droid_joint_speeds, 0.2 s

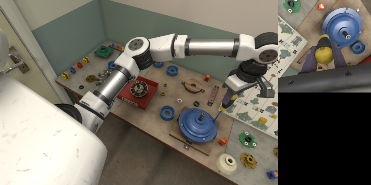R joints -1 106 80 78 76 103 43, 677 -367 1026, -1 0 -100, -83 55 0, 30. Torso joints 575. Base. Camera 199 -266 1499, 54 34 -77, 53 -85 -1

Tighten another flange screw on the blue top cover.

[0.06, -0.08, -0.09, -0.07, 0.10, 0.11, 2.14, 0.82, 0.000, 0.000, 0.000, 0.00]
